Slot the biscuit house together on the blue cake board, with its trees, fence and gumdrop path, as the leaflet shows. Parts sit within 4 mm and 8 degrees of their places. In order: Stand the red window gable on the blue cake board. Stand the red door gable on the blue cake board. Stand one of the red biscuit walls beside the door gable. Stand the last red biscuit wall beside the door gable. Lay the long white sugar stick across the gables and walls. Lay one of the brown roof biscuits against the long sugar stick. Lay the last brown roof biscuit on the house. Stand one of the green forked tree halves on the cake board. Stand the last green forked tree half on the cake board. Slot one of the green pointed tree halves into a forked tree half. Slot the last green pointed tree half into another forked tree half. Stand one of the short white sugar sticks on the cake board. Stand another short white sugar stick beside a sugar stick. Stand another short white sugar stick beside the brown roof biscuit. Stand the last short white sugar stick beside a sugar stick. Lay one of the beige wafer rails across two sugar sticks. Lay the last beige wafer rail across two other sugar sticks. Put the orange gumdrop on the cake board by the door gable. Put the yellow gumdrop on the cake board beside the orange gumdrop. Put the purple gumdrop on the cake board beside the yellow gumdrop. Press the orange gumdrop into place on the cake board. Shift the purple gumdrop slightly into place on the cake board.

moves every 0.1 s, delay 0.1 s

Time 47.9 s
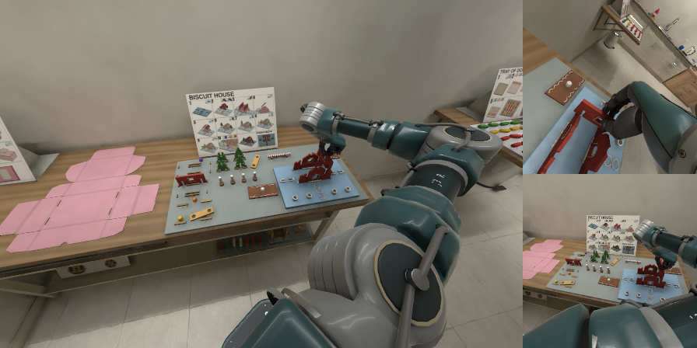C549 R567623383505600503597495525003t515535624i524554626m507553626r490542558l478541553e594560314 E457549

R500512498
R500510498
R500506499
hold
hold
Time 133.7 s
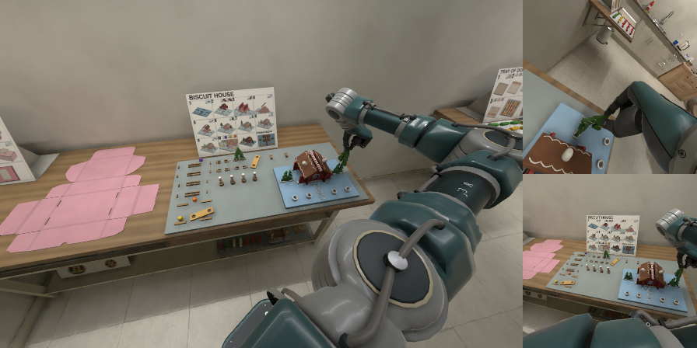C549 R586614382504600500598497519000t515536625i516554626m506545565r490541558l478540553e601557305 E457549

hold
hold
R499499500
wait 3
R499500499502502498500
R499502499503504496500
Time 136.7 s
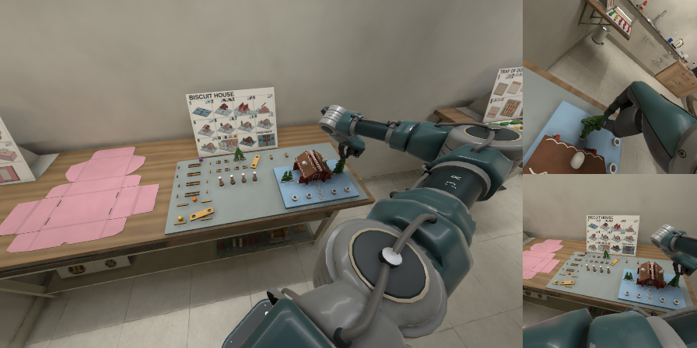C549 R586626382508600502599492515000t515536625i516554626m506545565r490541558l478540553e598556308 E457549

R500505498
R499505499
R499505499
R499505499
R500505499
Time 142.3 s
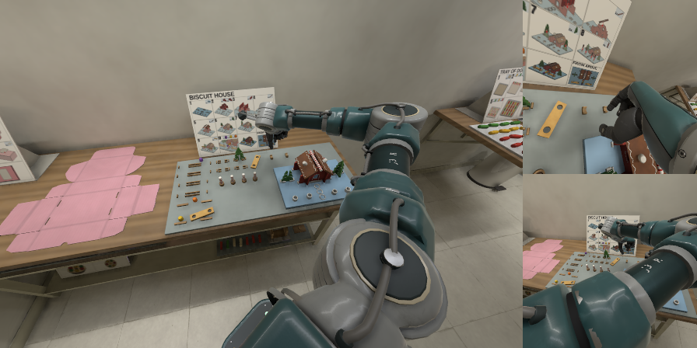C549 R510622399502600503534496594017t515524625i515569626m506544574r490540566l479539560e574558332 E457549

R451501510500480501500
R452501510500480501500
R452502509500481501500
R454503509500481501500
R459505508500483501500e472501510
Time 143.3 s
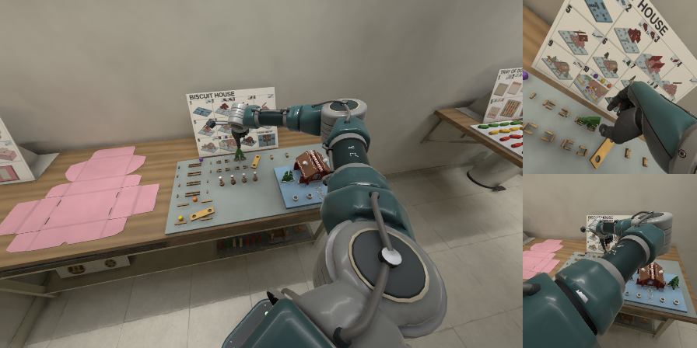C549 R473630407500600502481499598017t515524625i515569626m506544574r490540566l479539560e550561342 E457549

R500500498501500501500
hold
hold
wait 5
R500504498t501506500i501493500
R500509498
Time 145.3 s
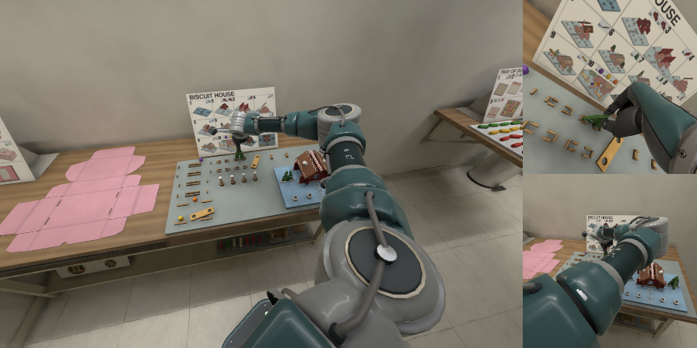C549 R473637407499600502481498598000t515535625i517553626m506544573r490540565l479539559e548564342 E457549

Ri501492497m500500497r500500497
Rm500500497r500500497l501501498
Rm500500497l501501498
R500495498m500500497r500500497l501501498
R500488498m500500497r500501498l500500498
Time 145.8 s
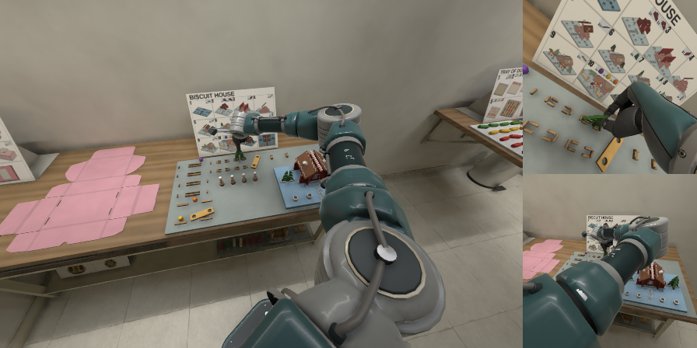C549 R473637407499600502481498598000t515535625i516553626m506544568r490540561l479540555e548564342 E457549

R501479497500501500500
R505473495500504500500
R511473491500509500500r500501499l500501499
R518478487500514500500
R522484483500518500500e512493497
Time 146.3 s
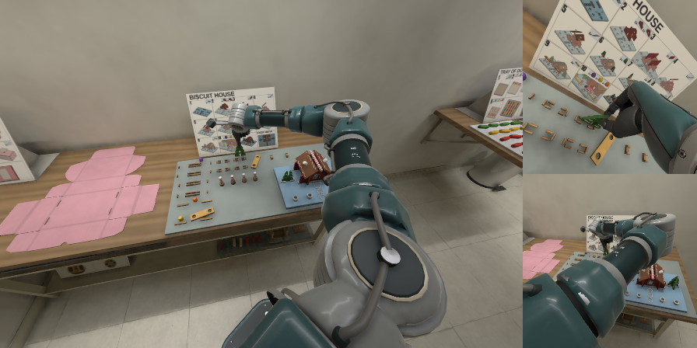C549 R475627406499600502487498599000t515535625i516553626m506544566r490541559l478540553e552561341 E457549

R524488482500520500500e511493497
R524490482500521500500
R525492482499521499500
R525492481499521499500
R526491481499520500500
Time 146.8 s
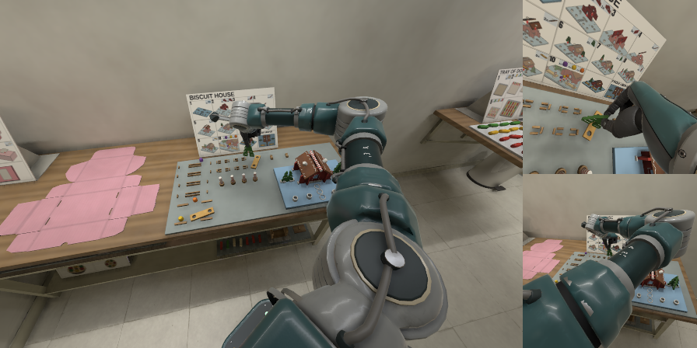C549 R488621397500600502524498597000t515535625i516553626m506544566r490542558l478541553e559559339 E457549

R525491481500520500500
R525491482500521499500
R524492482500521499500
R525492482499521499500
R525492481499521500500
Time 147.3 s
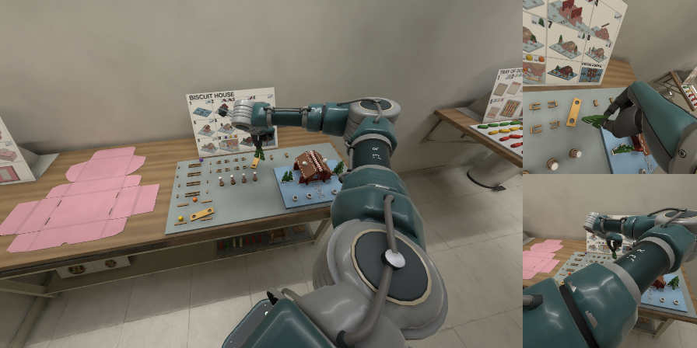C549 R501617389501600503556497583000t515535625i516553626m506544566r490542558l478541553e564558337 E457549

R525491481499520500500
R525491481500520500500
R525491481500521499500
R525492482499521499500e510496496
R525493482499521499500
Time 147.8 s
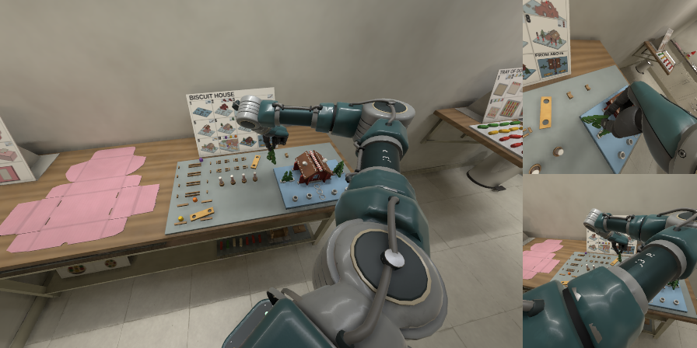C549 R512613381502600502579497561000t515535625i516553626m506544566r490542558l478541553e569558335 E457549

R525493482499520500500
R524495482499519500500
R522498484500518500500
R518501486500516499500
R514505489500512499500
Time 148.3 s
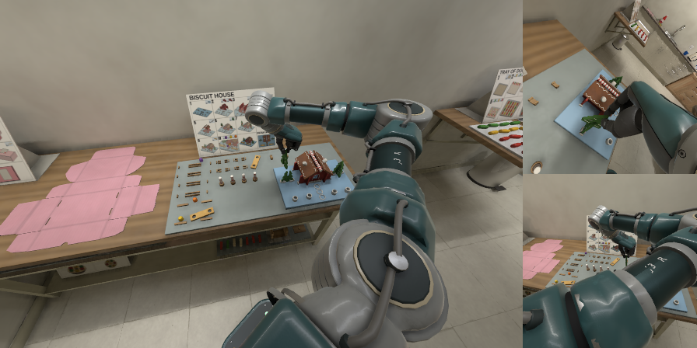C549 R526611372503600501596497528000t515535625i516553626m506544566r490542558l478541553e575555331 E457549

R509509492499508500500
R505510495499504500500
R502505497
hold
hold
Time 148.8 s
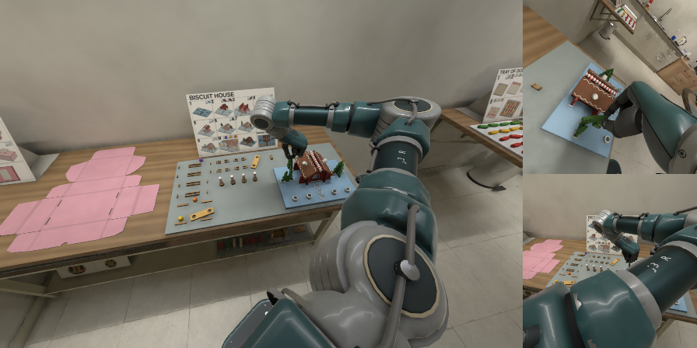C549 R529614370504600500598497518000t515535625i516553626m506544566r490542558l478541553e576555330 E457549

hold
R500501500500501502500
R501502501501502503500
R501504501
R500505499500501501500
R500506498
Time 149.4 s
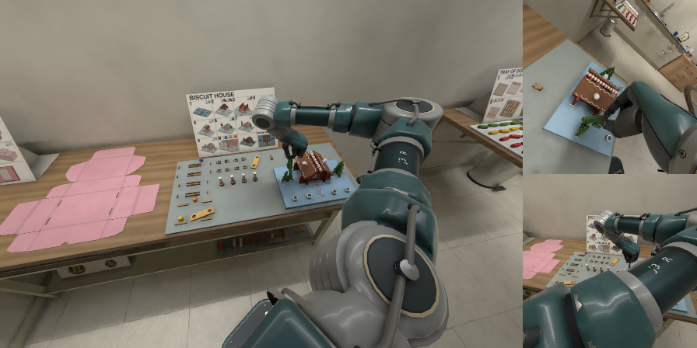C549 R529616371501600500599499516000t515535625i516553626m506544566r490542558l478541553e576555330 E457549

R500507498
R500509499
R500511499
R500511499t501509497i501493498
R500510498501500500500
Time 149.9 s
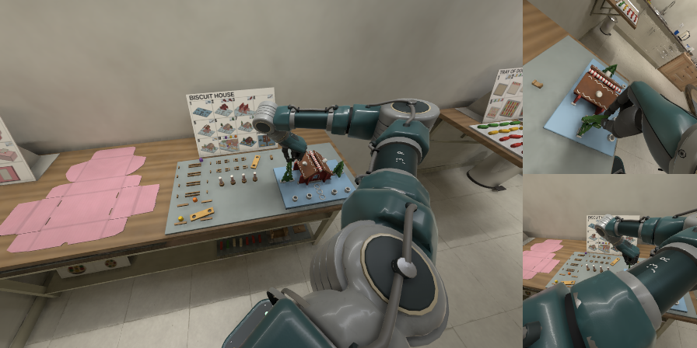C549 R529620371501600499599499516000t515535625i516553626m506544566r490542558l478541553e576556331 E457549

R500506498
hold
hold
hold
R499499498501500497500
R498499498502499495500
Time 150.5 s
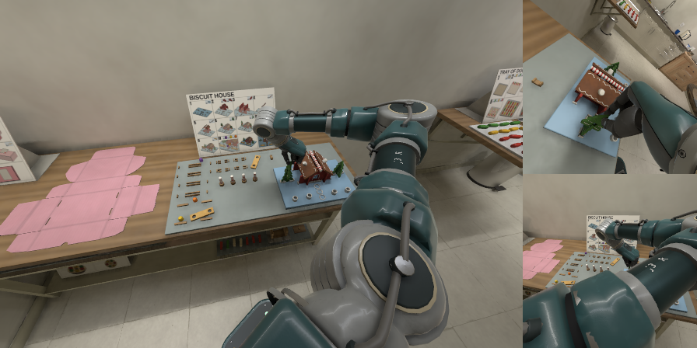C549 R529623371501600500599499516000t515537624i516554626m506544566r490542558l478541553e576556331 E457549

R497499498503499493500
R497499498503499493500
hold
hold
hold
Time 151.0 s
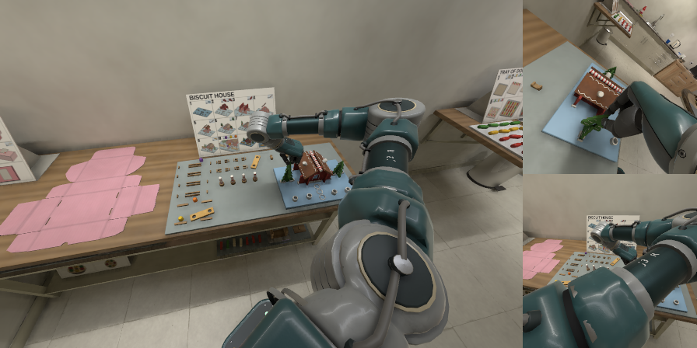C549 R529623370510599504598489517000t515537624i516554626m506544566r490542558l478541553e572556333 E457549

hold
hold
R500500498
R500501498500501499500
R500503498e498498502
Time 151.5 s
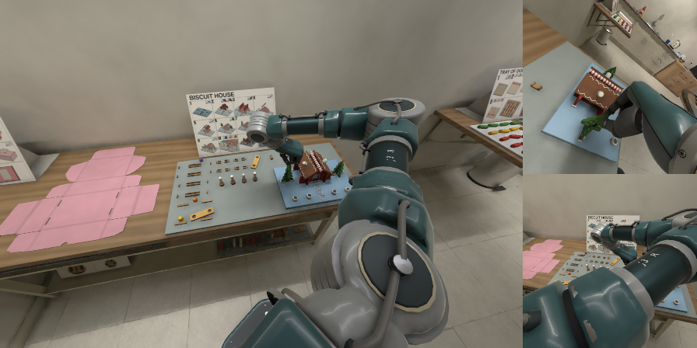C549 R529623370510599504598489517000t515537624i516554626m506544566r490542558l478541553e572556333 E457549

R500505499e497498503
R500505499
R500505499
R500505498
R500506498
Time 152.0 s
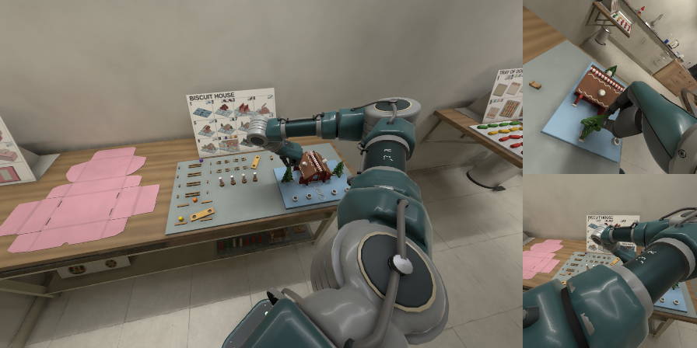C549 R529626370511599504598489516000t515537624i516554626m506544566r490542558l478541553e571557334 E457549

R500506498
R500505499
R500505499
R500505498
R500505498t502507498i502491497
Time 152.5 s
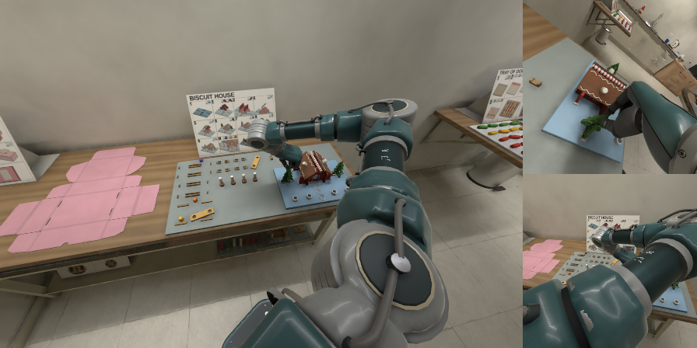C549 R529629370511599504598489516000t515537624i516554626m506544566r490542558l478541553e570557334 E457549

R500505499
R500505499
R500506499
R500505498
R500505498
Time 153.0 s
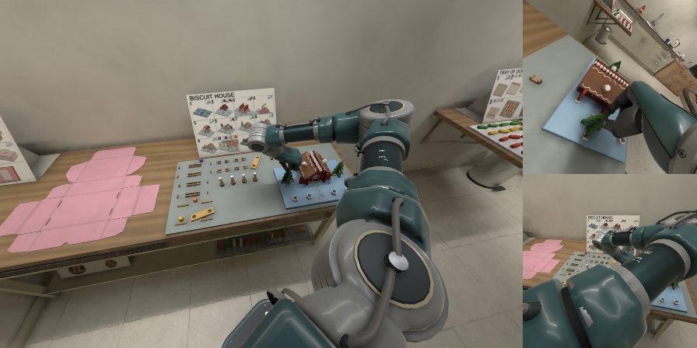C549 R529633370511599504598489516000t516536624i517554626m506544566r490542558l478541553e569558334 E457549

R500504499
R500502499
hold
hold
hold
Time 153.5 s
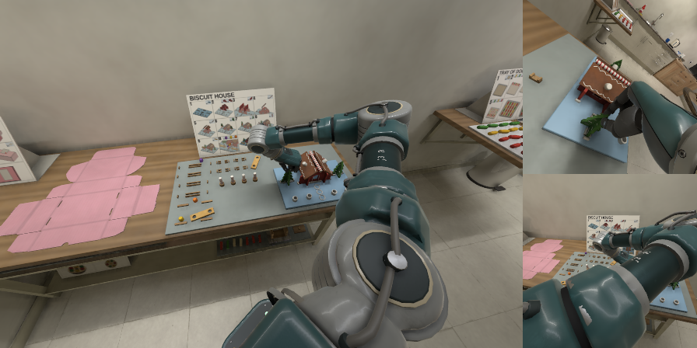C549 R529634370511599504598489516000t516536624i517554626m506544566r490542558l478541553e569558335 E457549

Rt500504499i500496499
Rt500499500i500499500
R500499499i500501500
Rt500498500i500501500
Rt500498500i500503500
Rt501498500i500505500
Rt500492500i498516500m500500503r500500502l500499502
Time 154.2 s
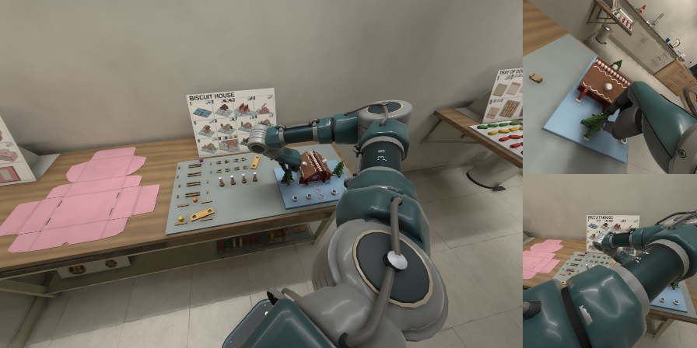C549 R529633370511599504598489516000t515533624i517553626m506544566r490542558l478541553e569558335 E457549

Rt500491500i498517499m500500506r500498503l500499504
Rt499495500i497513499m500500506r500497504
Rt499501500i499501499m500500502r500498503
Rt500504500i500496500m500500502r500500502l500500502
Rt500503500m500500502r500500502
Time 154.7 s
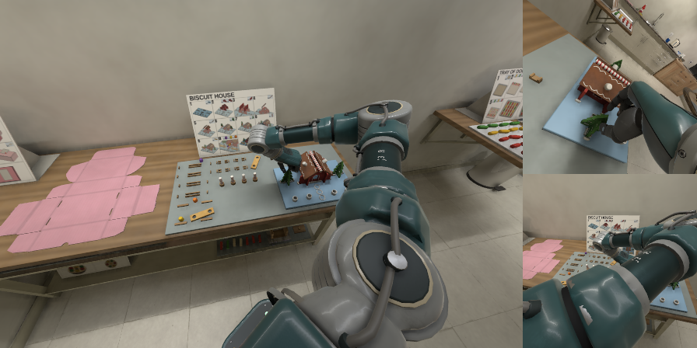C549 R529634370511599504598489516012t515528625i515567626m506544571r490539563l478540557e569558334 E457549

Rr500500502
Rm500500502r500500502
Rr500501502l501499502
R500498498t500498500i500502500
R500492498t500492500i500508500l501499501
R500483498
R499475499
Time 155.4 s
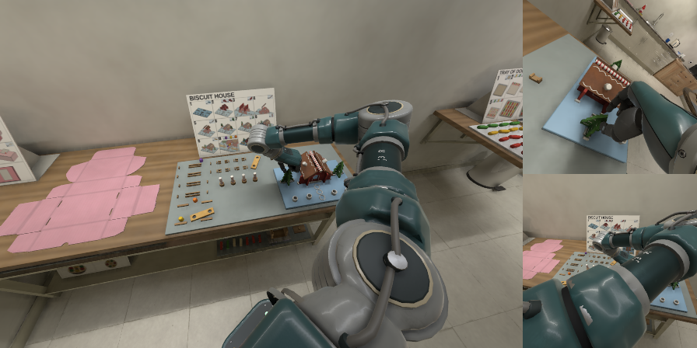C549 R529633370511599504598489516013t515527625i515567626m507544574r490540566l479539560e569558334 E457549

R497473499500499500500
R484483501500493501500
R470497502499487501500
R458509504498482502500
R455516505498480502500
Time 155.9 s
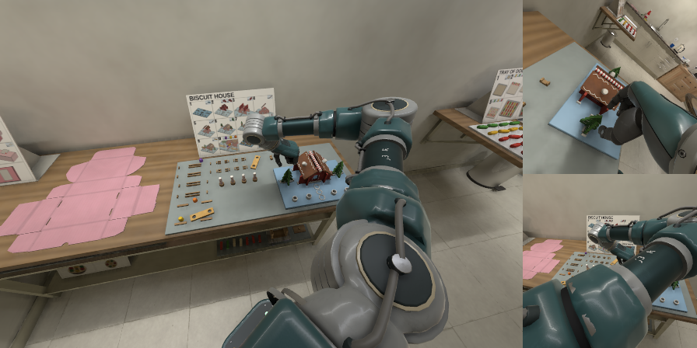C549 R521625371509600504596490528022t515521624i515573626m507544574r490540566l479539560e565557337 E457549

R455520505498480502500
R457520505498480502500e470499512
R461519504499482503500e473498509
R466516504499485503500
R475516502499489502500
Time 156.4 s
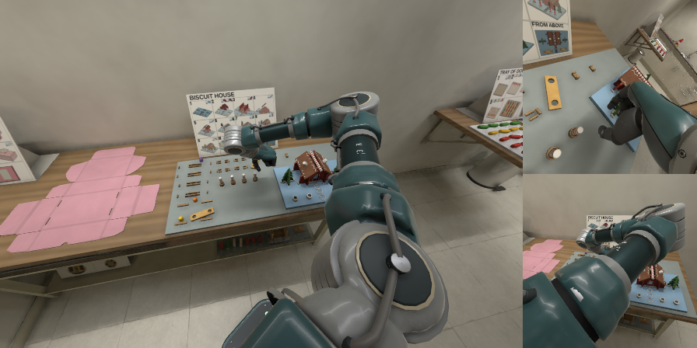C549 R501633374505600502583495556022t515521625i515573626m507544574r490540566l479539560e553557341 E457549

R483514501500492501500
R492509500
hold
R500500499500500501500
R500499498
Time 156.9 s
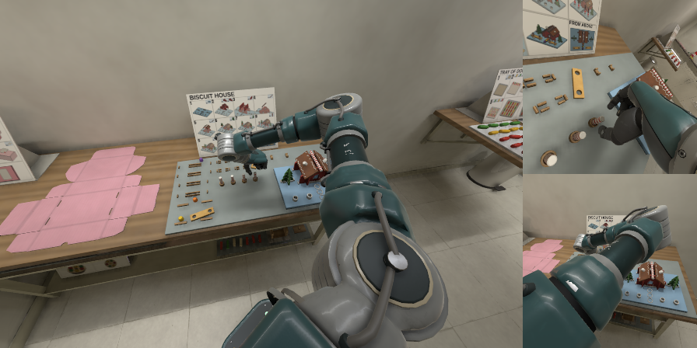C549 R494639375503600502576496565022t515521625i515573626m507544574r490540566l479539560e548559342 E457549

hold
R500501498t500506500i500494500
R500506499
R500511499t500506500i500493500
R500513499t500505500i500493500
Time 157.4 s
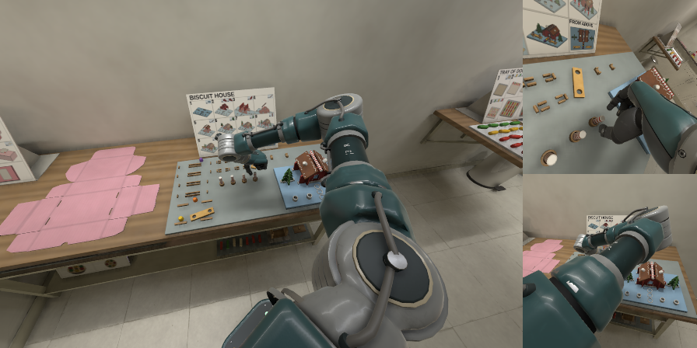C549 R494640375502600502576497565016t515525625i515569626m507544574r490540566l479539560e548559342 E457549

R501512499t500504500i500493500
R500508499t500504500i500493500
R500504498t500504500i501493500
Rt500505500i501493500
Rt500505500i501493500
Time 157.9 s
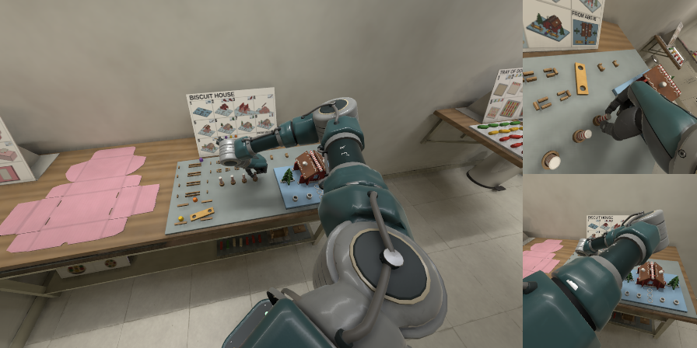C549 R494645375502600501576497565005t515531625i516559626m507544574r490540566l479539560e547561342 E457549

Rt500502499i501496498
Rt500506498i501492497m500500498r500500498l500500499
Rt500507497m500500497r500500497l500500497
Rt501509498i501492498m500500497
Rm500500497r500500497
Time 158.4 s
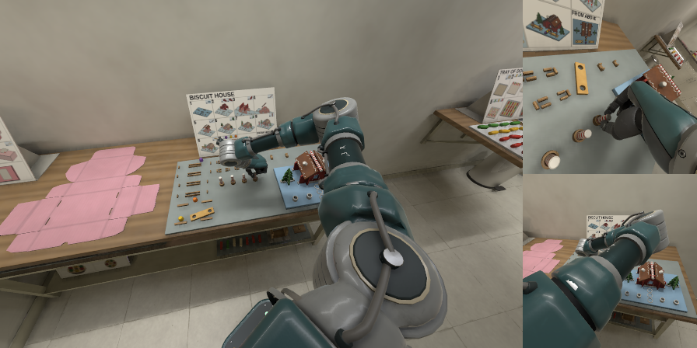C549 R494645375502600501576497565002t515533624i516555626m507544573r490540565l479539558e547561342 E457549

Rm500500497r500500497l501500498
R500498499
R500492499m500500497r500500497l500501498
R500484499
R500476498m500500497r499501498l500501498
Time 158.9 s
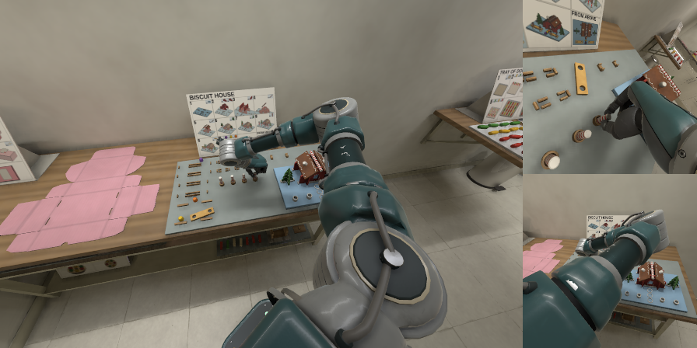C549 R494644375502600502576497565002t515533625i516556626m507544568r491540560l479540555e548560342 E457549

R501470498e507487499
R505463497
R511457497r500502499
R525458494
R537462492
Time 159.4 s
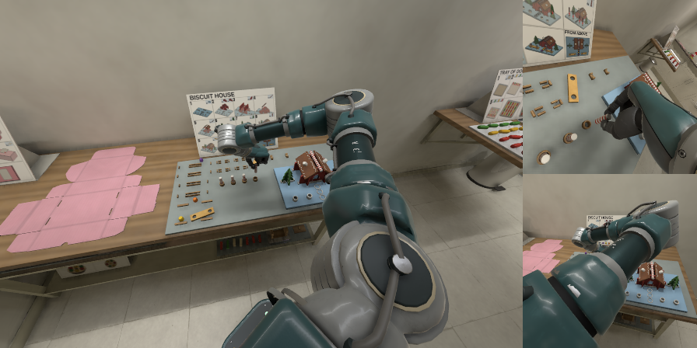C549 R497627374502600502576497565002t515533625i516556626m507544566r490541558l479540553e557554340 E457549

R548472490
R552481489
R555489488
R555493488
R556495488
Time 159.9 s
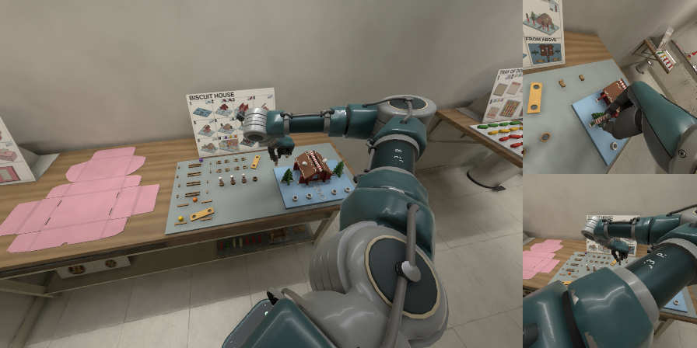C549 R521616370502600502576497565002t515533625i516556626m507544566r490542558l479540553e582556326 E457549

R556496488
R557495488e542516451
R557495488
R556495488
R557496488
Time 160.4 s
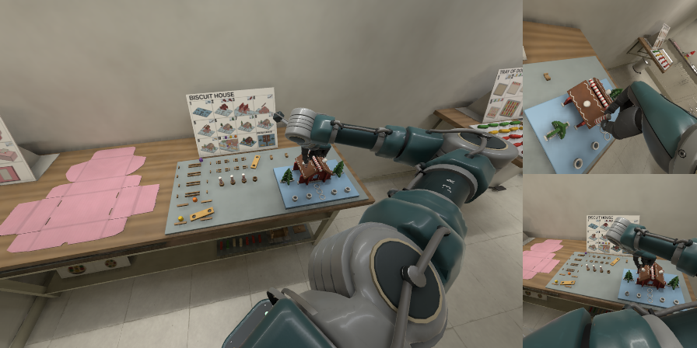C549 R549613365502600502576497565002t515533625i516556626m507544566r490542558l479540553e602562302 E457549

R557496488500500500500
R556498488e520511445
R555505488e515509448
R552515489e510507454
R544528491e507503463
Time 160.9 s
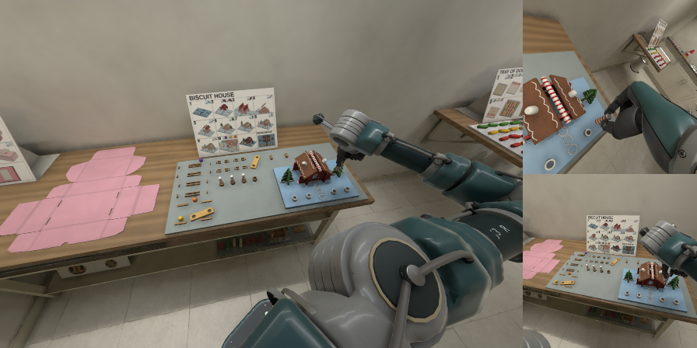C549 R574613361501600502576498565002t515533625i516556626m507544566r490542558l479540553e611567281 E457549

R532536493e503503476
R519539496e501504488
R510536498t502508498e500506495
R503528499
R501520499
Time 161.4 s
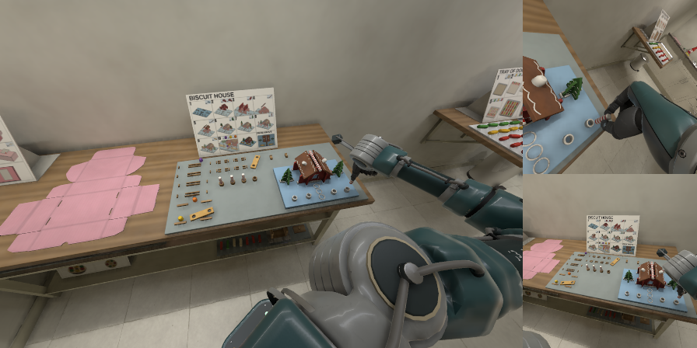C549 R589629358501600501576498565002t515533625i516556626m507544566r490542558l479540553e612568269 E457549

R499511499
hold
hold
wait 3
R498499501
hold
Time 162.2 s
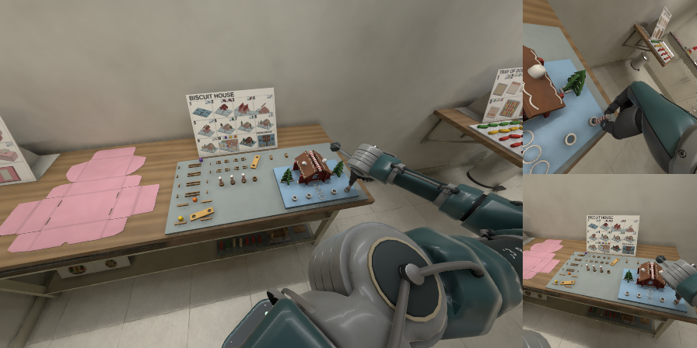C549 R590635358501600502576498565002t515533625i516556626m507544566r490542558l479540553e612569270 E457549

hold
R499500500
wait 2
R499500500500500499500
R500502501
R500503501500500499500
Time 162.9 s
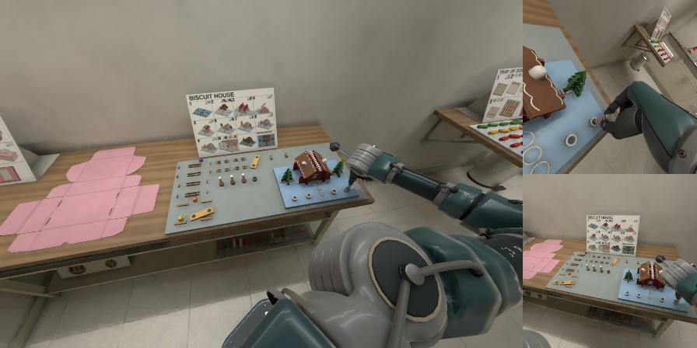C549 R590635358502600502576497565002t515533625i516556626m507544566r490542558l479540553e612569270 E457549

R499505500
R498505499
R499505499
R499505500
R499506500
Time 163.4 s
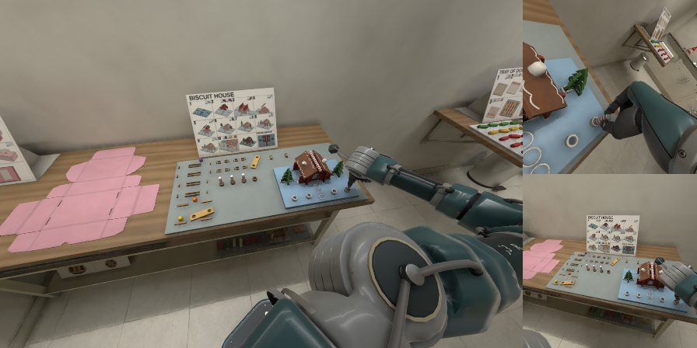C549 R590638359502600502576497565002t515533625i516556626m507544566r490542558l479540553e612569271 E457549

R499506500
R499505499
R499505499
R499506499
R499505500
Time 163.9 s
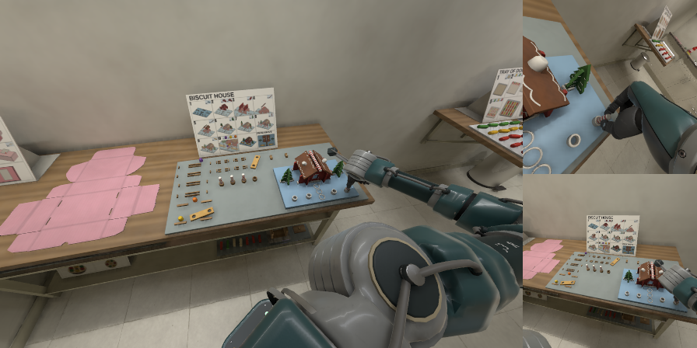C549 R590641359502600502576497565002t515533625i516556626m507544566r490542558l479540553e612570272 E457549

hold
hold
hold
R499500499t501504499i501496499
R499499499t501500500i500499500
Rt500499500i500501500
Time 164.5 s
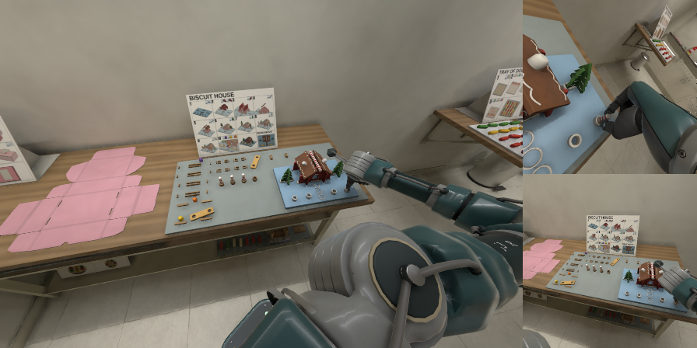C549 R590642359502600502576497565002t515533625i516556627m507544566r490542558l479540553e612570272 E457549

Rt500498500i500501500
Rt500498500i500502500
Rt500497500i500503500
R499499500t500493500i498512500m500500502r500500502l500500502
Ri499511499m500500505r500500503l500499504
